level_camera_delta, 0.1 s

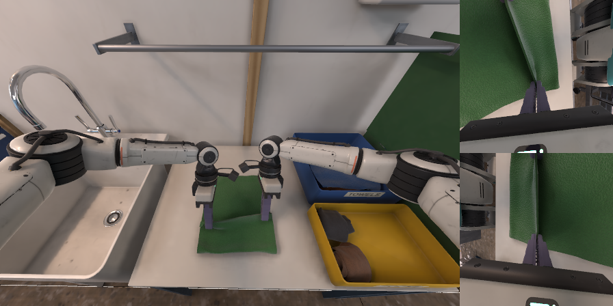R 124 547 228, -1 90 -43, 2 43 90, 3. L -71 548 201, 0 90 -43, -2 -43 -90, 4. Base. Head 0 45. Camera 1359, 0 71 71, 100 0 0

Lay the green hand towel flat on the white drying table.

R502501501500500499501 L498502501500501500501 B500500500 E501500
